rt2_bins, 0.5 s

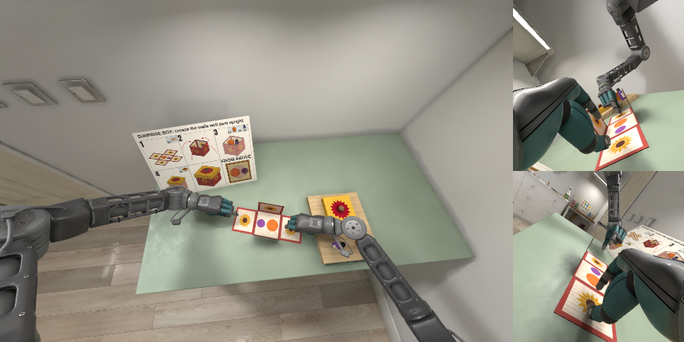R 343 -145 23, 8 39 -92, 17 90 40, 15, tips 16 26 123, 15 70 125, 6 43 74, -10 40 66. L 388 95 66, -13 -70 -70, 7 70 -71, 18, tips 15 -24 124, 15 -70 125, 6 -43 75, -10 -41 66. Base. Head 0 62. Camera 225 -1 736, 47 0 -88, 0 -100 0

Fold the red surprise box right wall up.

0 128 128 128 128 128 128 135 128 127 127 128 128 128 128 128 128 128 128 128 131 129 108 128 127 121 206 128 128 128 128 128 128 128 128 128 128 128 128 128 128 128 128 128
